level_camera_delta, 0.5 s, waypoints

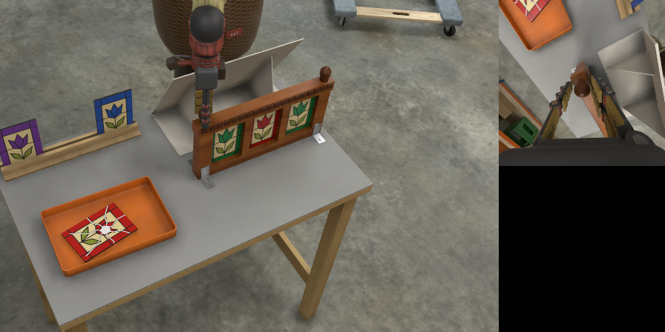R -15 1116 1142, 1 100 -1, -11 1 99, 42. Base. Camera 1354, 7 75 66, 100 -9 0

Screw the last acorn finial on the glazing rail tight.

R500500500501511500458 B500500500
